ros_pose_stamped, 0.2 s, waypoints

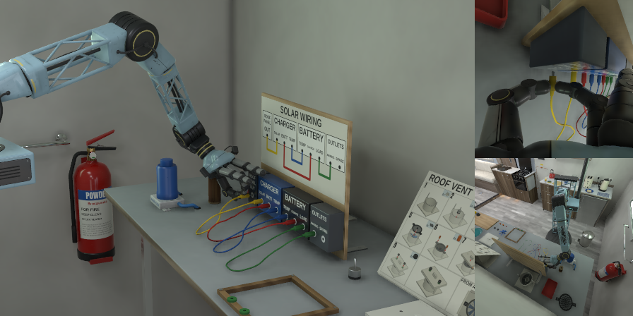R 912 -4 67, 32 -65 -69, -16 -76 63, 6, tips 0 -18 159, 30 119 162, 0 11 160, -30 124 158. Camera -490 -1793 780, 59 77 -25, 79 -61 0
pose: {position: {x: 0.9120, y: -0.0044, z: 0.0673}, orientation: {x: 0.919, y: -0.020, z: 0.184, w: 0.349}}
gripper: {position: 0.0059}
thumb: {thumb_x: 0.0000, thumb_y: -0.0178, thumb_z: 0.1586}
index: {index_x: 0.0303, index_y: 0.1193, index_z: 0.1618}
middle: {middle_x: 0.0000, middle_y: 0.0114, middle_z: 0.1603}
ring: {ring_x: -0.0303, ring_y: 0.1238, ring_z: 0.1575}

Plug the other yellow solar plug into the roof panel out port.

pose: {position: {x: 0.9188, y: -0.0055, z: 0.0671}, orientation: {x: 0.919, y: -0.019, z: 0.185, w: 0.348}}
gripper: {position: 0.0000}
thumb: {thumb_x: 0.0000, thumb_y: -0.0078, thumb_z: 0.1525}
middle: {middle_x: 0.0000, middle_y: -0.0033, middle_z: 0.1514}
